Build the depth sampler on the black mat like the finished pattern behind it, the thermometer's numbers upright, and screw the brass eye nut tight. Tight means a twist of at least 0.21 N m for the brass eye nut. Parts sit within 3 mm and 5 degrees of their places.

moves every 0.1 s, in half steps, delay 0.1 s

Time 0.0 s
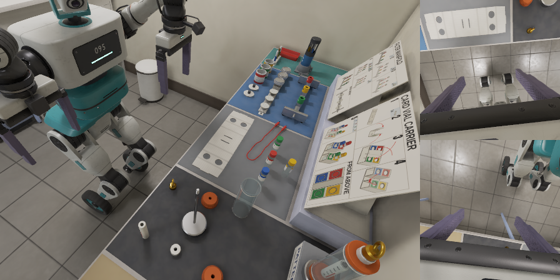C548 R404624348500600500542500591128e332570331 L479611414500600500458500409128e473556488

hold
L504504511
L508508528500500497500
L518518557497500495500
L527526587496500492468
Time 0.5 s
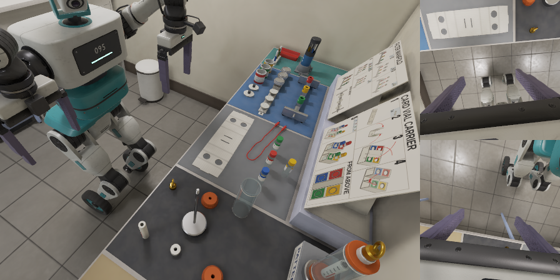C548 R404624348500600500542500591128e332570331 L481613420502600499457500410128e475556496

L533532608495500491500e510514620
L535534615495500491500e502520626
L535536617496500489500e496532624
L536536616496500489500e487542622
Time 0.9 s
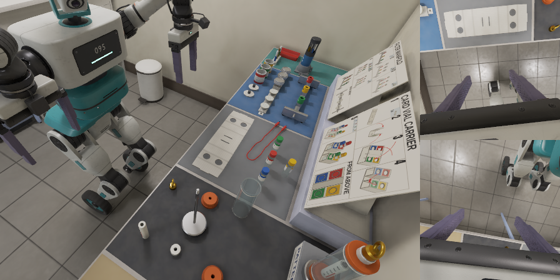C548 R404624348500600500542500591128e332570331 L487620442509599495457499409096e476559516

L535536615498500490500e480550616
L533532611498500490500e472556609
L527526590498500493500
L519518562499498494500
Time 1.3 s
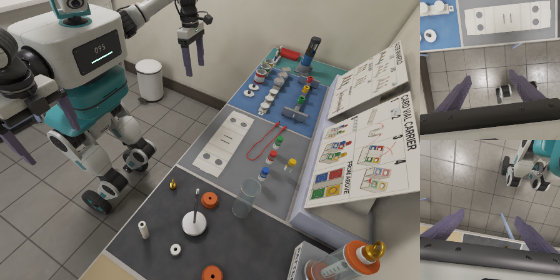C548 R404623348500600500542500591128e332570331 L496628468517598491457499410096e470574547

L510512535
hold
hold
hold
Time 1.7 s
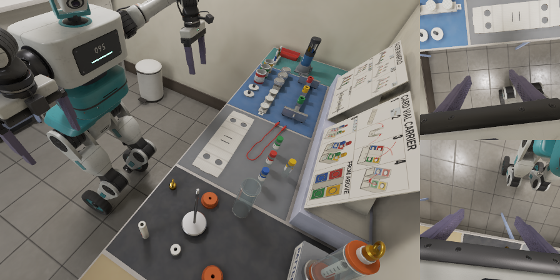C548 R404624348500600500542500591128e332570331 L497629472519598491458500409096e469576551

hold
R501500498500504500500
R502502494500512497500
R504504493501518496500
R505504491501524493500 L500500500
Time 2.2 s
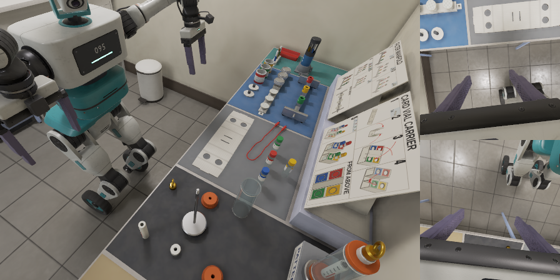C548 R405624347501600500546500589128e332570331 L497629472519598491458500409096e469576551

R507504488502532491500e486518498
R508506484503538490500e483520499
R513508482505544488500
R515510482506548487500
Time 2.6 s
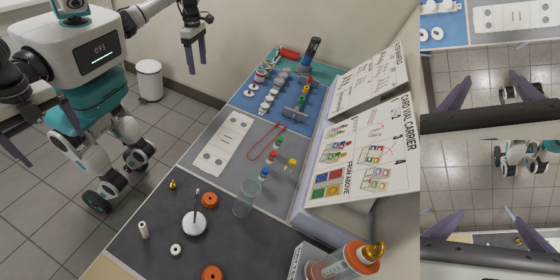C548 R406625345507600501565495576128e329574330 L497629472519598491458500409096e469576551

R517512483507552488500
R520512483509556486500
R524512484511560486500
R528512485516562484500e495538493
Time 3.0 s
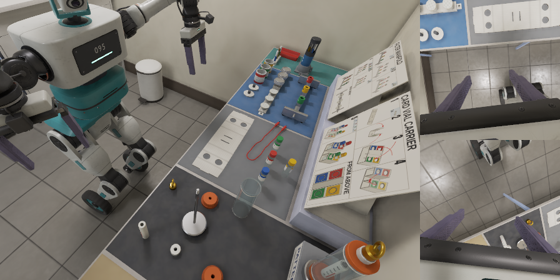C548 R410627341518598501588483544128e326582329 L497630472519598491458500409096e469576551

R531512487517562486500e498542490
R537510489518562484500e503540490
R542510493520562485500e511542486
R547508497523562485500e517538486
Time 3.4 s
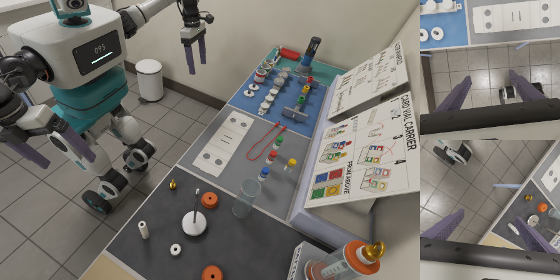C548 R417630338530595503595470495128e326591327 L497629472519598491458500409096e469576551

R550508500524560486500e523534485
R551504504524558486500e526530485
R553502508524556486500
R555498512524554486500e531526487
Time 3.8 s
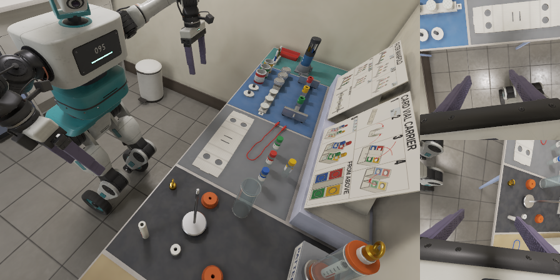C548 R429631338543590503575466444128e333601323 L497629472519598491458500409096e469576551

R554496513526550488500e533516488 Le498496499
R554492516526546488500e534510487
R556488518526548488500e537504489 Le498500499
R552488519525542489500e537500489
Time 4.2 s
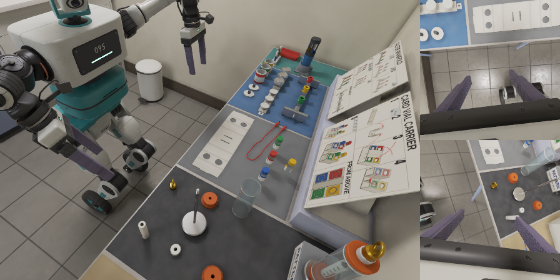C548 R439631340551586502550472418128e339603320 L497630472519598492458500409096e469576551

R546486517522536489500e532498490
R543488517519534490500e529492493 Le498496499
R537488518518530491500e527492496
R533486517516526493500e525492498
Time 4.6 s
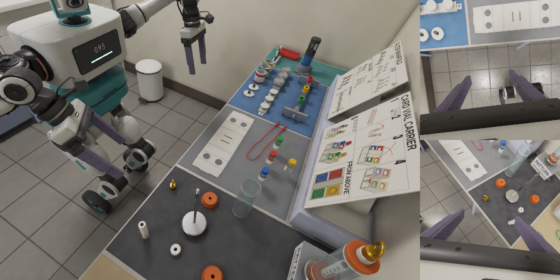C548 R450628344558582500521485403128e347603318 L497630472519598492458500409096e469575551

R530488514515524492500e524488499
R525488513512520492500e517490498
R519490511509516495500e513492497
R516492508507512495500e511490499
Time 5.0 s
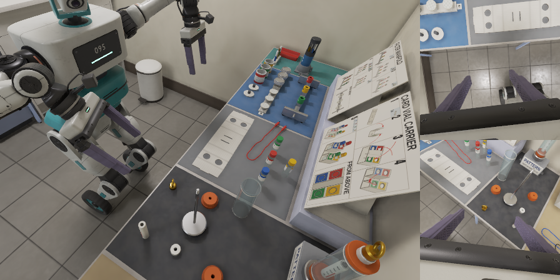C548 R457625347562578498502495400128e352601318 L497629472519598492458500409096e468575551

R512494505505510497500
R505498504504506498500
R502500501
hold
